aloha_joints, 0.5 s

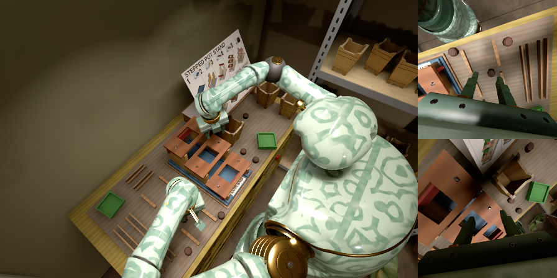R joints 107 15 -91 94 139 -125 -27, 472 -57 1016, 1 -17 -99, -53 -84 14, 55. L joints 120 61 -118 135 117 -91 69, 361 247 944, 0 1 -100, 50 87 1, 40. Torso joints 293. Base. Camera 148 371 1739, 37 -44 -82, -79 -61 -3
[2.094, 1.061, -2.063, 2.355, 2.046, -1.594, 1.199, 0.36, 1.868, 0.270, -1.587, 1.633, 2.426, -2.180, -0.464, 0.50, 0.293, 0.000, 0.000, 0.000]

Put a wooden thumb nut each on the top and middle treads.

[2.014, 0.825, -2.156, 2.477, 1.793, -1.408, 2.346, 0.36, 1.671, 0.515, -1.407, 2.091, 2.428, -2.289, -1.062, 0.50, 0.294, 0.000, 0.000, 0.000]
